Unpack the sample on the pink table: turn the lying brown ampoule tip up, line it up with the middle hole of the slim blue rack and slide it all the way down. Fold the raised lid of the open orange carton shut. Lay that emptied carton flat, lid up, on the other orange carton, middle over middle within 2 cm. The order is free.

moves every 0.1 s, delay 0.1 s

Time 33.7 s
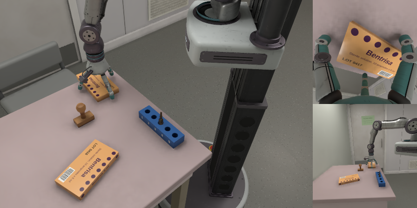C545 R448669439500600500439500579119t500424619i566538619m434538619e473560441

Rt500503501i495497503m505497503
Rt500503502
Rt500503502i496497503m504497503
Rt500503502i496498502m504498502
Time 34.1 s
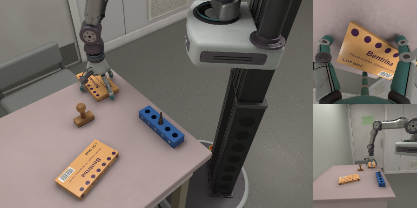C545 R448669439500600500439500579119t500427621i562536622m438536622e473560441

Rt500504502i496498501m504498501
Rt500504501
Rt500501501i498499501m502499501
Rt500505501i493496502m507496502
Rt500502501i498499501m502499501
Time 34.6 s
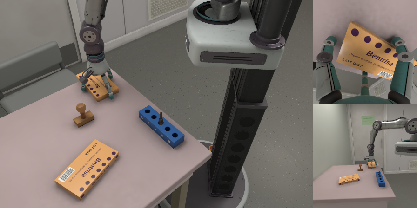C545 R448669439500600500439500579119t500432623i557533623m443533623e473560441

Rt500505502i494497502m506497502
Rt500503499i499500498m501500498
hold
Ri500500498m500500498
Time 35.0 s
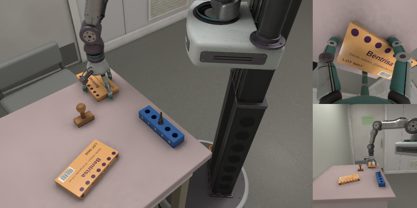C545 R448669439500600500439500579109t500436625i552530625m448530625e473560441

Rt500502499i501501499m499501499
Rt500504501i495497501m505497501
Rt500503500i499499500m501499500
Rt500504501i495497501m505497501
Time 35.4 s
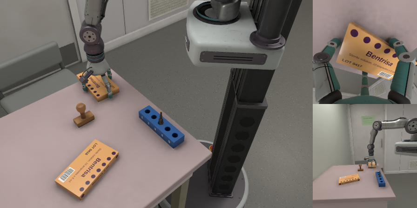C545 R448669439500600500439500579105t500440623i551529623m449529623e473560441

Rt500504501i493496501m506496501
Rt500504501i492495501m508495501
hold
Rt500503500
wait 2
